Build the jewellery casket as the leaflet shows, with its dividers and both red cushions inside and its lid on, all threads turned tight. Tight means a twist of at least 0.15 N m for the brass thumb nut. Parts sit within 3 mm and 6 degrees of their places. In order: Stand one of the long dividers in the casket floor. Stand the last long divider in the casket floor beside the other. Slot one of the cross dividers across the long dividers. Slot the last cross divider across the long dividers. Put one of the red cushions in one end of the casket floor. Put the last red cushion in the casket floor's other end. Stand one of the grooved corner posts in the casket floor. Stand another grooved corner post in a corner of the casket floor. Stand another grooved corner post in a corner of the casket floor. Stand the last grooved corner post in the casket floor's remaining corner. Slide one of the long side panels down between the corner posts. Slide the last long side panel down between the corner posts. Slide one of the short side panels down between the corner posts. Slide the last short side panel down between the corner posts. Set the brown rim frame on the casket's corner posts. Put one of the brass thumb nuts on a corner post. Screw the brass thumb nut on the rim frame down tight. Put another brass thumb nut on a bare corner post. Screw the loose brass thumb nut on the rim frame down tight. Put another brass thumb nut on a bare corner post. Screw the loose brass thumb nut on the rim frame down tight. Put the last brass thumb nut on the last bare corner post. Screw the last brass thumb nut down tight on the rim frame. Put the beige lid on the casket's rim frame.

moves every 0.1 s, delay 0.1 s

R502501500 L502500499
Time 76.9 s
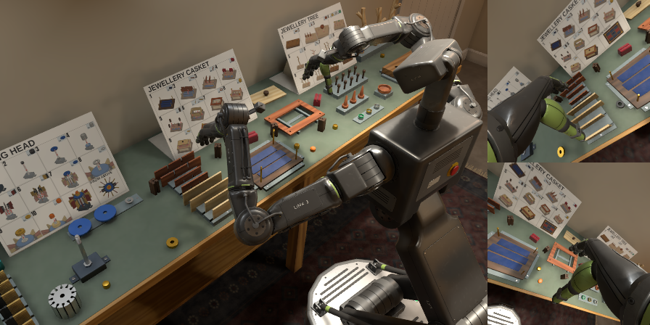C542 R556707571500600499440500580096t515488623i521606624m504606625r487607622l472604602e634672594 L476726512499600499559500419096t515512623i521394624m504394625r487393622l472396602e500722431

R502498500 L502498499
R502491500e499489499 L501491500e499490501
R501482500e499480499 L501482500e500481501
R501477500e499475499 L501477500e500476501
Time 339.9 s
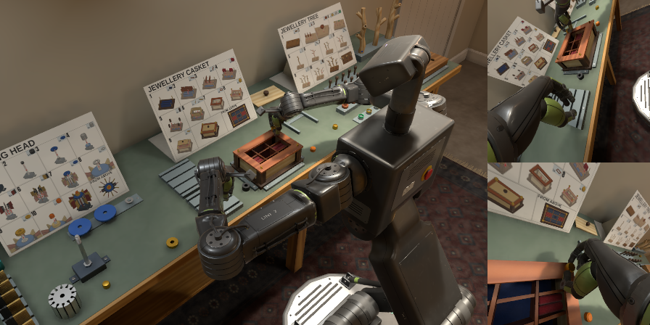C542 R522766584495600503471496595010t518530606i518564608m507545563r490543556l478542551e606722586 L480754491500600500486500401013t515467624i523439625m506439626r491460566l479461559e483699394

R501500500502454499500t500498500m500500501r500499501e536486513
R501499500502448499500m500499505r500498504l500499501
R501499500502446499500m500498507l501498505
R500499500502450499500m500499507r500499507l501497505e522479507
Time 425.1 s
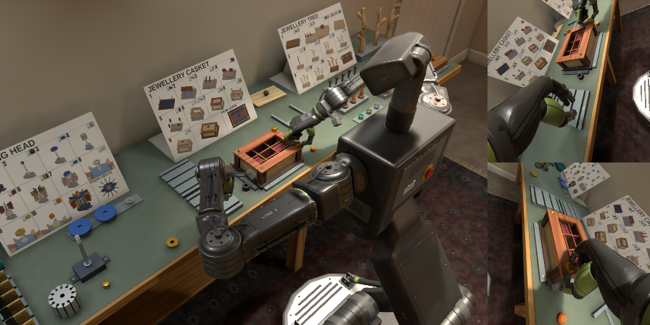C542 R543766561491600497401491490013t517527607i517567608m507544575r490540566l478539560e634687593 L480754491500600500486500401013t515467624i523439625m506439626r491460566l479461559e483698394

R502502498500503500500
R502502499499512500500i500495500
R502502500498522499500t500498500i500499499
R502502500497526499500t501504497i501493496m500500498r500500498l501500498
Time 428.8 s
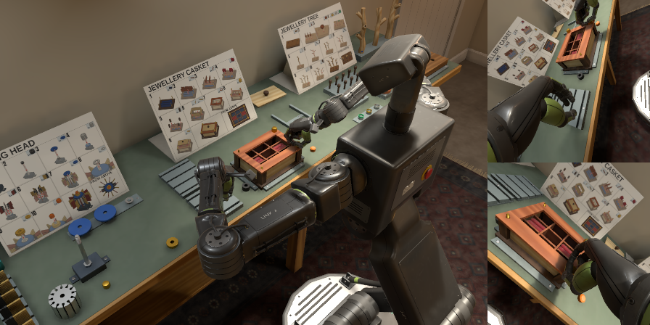C542 R541765560491599497419494558000t522546601i518557608m507545563r490543556l478542551e626701593 L480754491500600500486500401013t515467624i523439625m506439626r491460566l479461559e483698394

Rt496482505i499510499m500499507r500498508l501497506
Rt496481506i499512499m500500505r500499507l501498506
Rt495483505i498512501m499500506
Rt498492502i499504501r500500502
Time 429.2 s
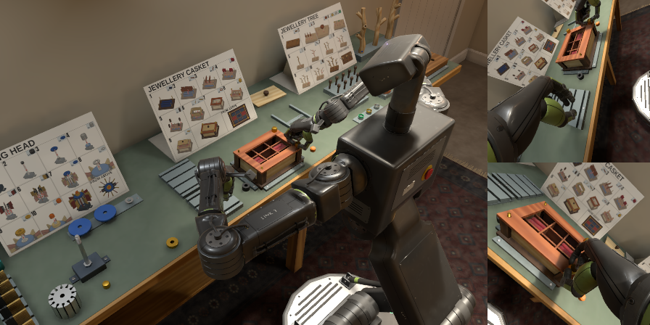C542 R542766560491600496419495558012t518529606i518567607m507544570r490540564l479539558e627701593 L481754491500600500486500401013t515467624i523439625m506439626r491460566l479461559e483698394

Rt500498500m500500503l500500502
Rr500500501
Ri500499500
Rt500501500i500499500
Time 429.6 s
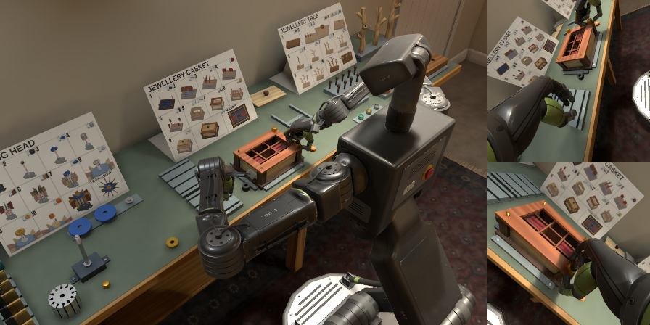C542 R542766560491600496419495558017t517525606i517569608m506543574r490540566l479539560e626701593 L480754491500600500486500401013t515467624i523439625m506439626r491460566l479461559e483698394

hold
hold
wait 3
R504500504
R506500507
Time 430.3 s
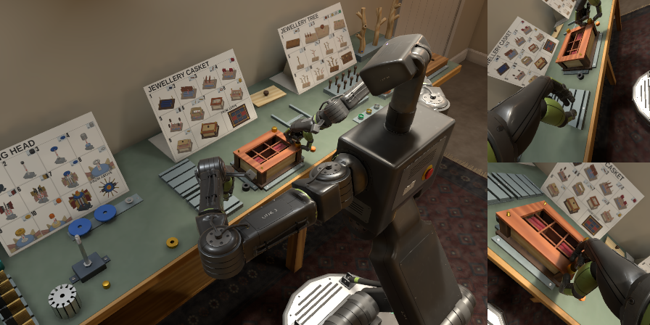C542 R542766561491600496419495558016t517525606i517569608m506543574r490540566l479539560e627701593 L480754491500600500486500401013t515467624i523439625m506439626r491460566l479461559e483698394

R505501505
R503501502
hold
hold
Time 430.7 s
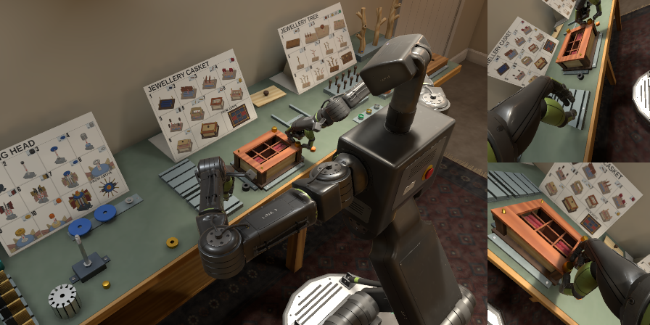C542 R544766562491600496419495558016t517525606i517569608m506543574r490540566l479539560e629701593 L480754491500600500486500401013t515467624i523439625m506439626r491460566l479461559e483698394

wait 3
R499501499500501501500t501504500i501495500
R498501498500503500500
R499501498500505500500t500504500i500495500
R500501499499506500500i501495500
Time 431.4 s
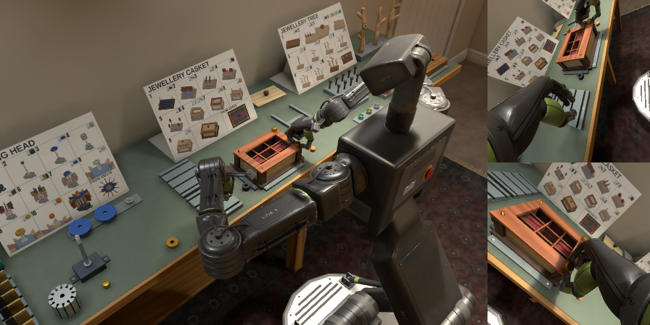C542 R543766562491599497421495561010t518529607i518564608m506543574r490540566l479539560e627701593 L480754491500600500486500401013t515467624i523439625m506439626r491460566l479461559e483698394

R501501499499509500500t499497500i500495500
R502501500499512500500t500501499i500497499l500500499
R502501499499513499500t501508496i501492495m500500497r500500498l500501498
R502501499499513499500t502515493i503487491r500500497l501500497
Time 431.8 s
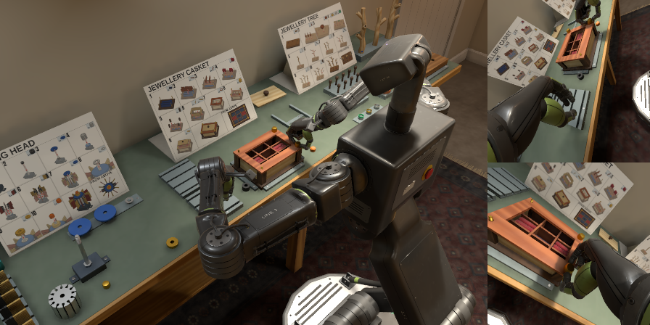C542 R543766562491600497434496575008t517530606i518562608m507543573r490540565l478539558e623703593 L480754491500600500486500401013t515467624i523439625m506439626r491460566l479461559e483698394

R501501499499513500500t502515493i503485491m500500497r500500497l501501497e487499500
R501501500498513500500t502516493i503483491m500500497r500500497
R502501500498513499500t503516493m500500497r500500497l501500498
R502501500499512500500m500500497r500500497l500500498
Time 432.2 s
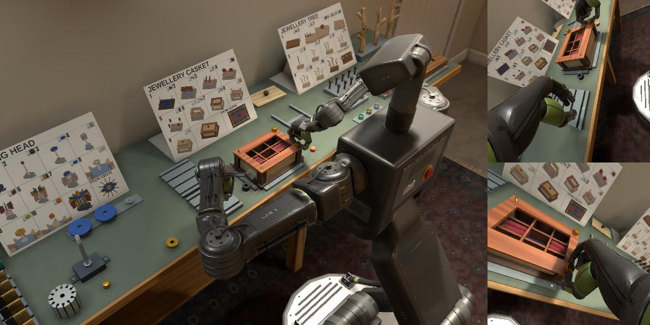C542 R543766562491599496447498585007t516531606i521561608m507543569r490540562l479540556e617704592 L480754491500600500486500401013t515467624i523439625m506439626r491460566l479461559e483698394

R501502499499509500500m500500497r500500497l500500498
R501502499499506500500
R501502499500505500500t504515492m500500497r500501497l500501498
R501502499500504499500
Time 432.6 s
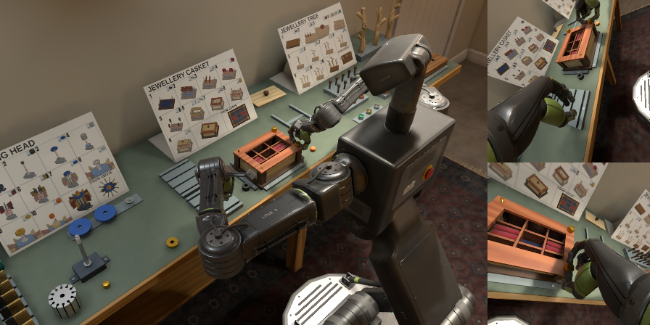C542 R543765562490599497457498590006t515531606i522561608m507544566r490540559l479540553e614705592 L480754491500600500486500401013t515467624i523439625m506439626r491460566l479461559e483698394

R501502499499504499500t505515492m500500497l500501498
R501502499499504500500
R501502499499505500500t506515492m500501498r499501499l500501499
R501502499499505500500
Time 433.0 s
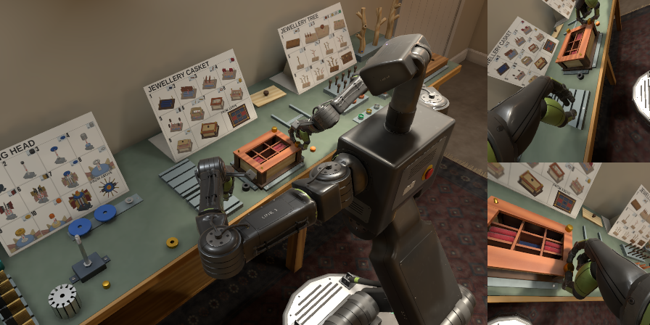C542 R543765562490599497463499593006t514532606i522561608m507544563r490541557l478541551e612706591 L480754491500600500486500401013t515467624i523439625m506439626r491460566l479461559e483698394

R501502499499504500500
R501501500500499500500m500501500r500502499
hold
Rt508515491i500483489
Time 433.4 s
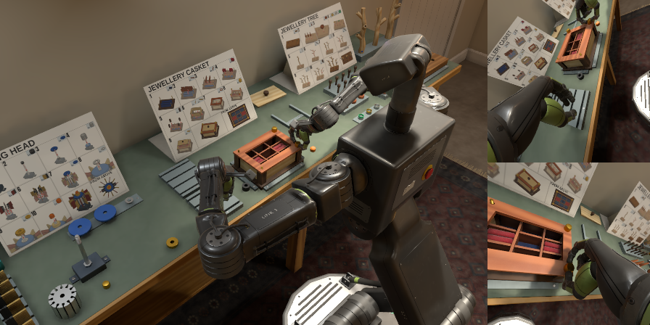C542 R543765562490599497463499593007t515532607i522561608m507545563r490543556l478542551e612706591 L480754491500600500486500401013t515467624i523439625m506439626r491460566l479461559e483698394

hold
hold
R502501500500500500500i504483490
hold
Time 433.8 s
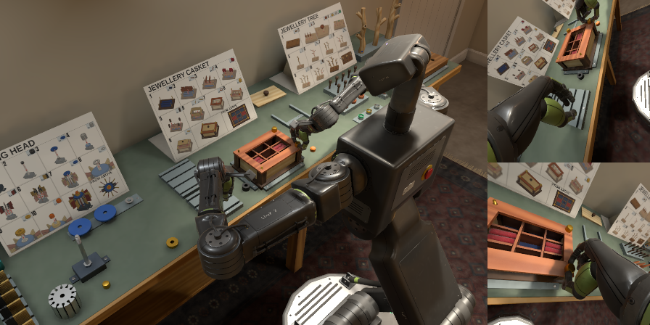C542 R542765561490599497462499593007t515531607i518562609m507545563r490543556l478542551e612706591 L480754491500600500486500401013t515467624i523439625m506439626r491460566l479461559e483698394

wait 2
Rt505511494i502488494
Rt502503499i501496499
Rt500499500i500501500
Rt500496500i500503500
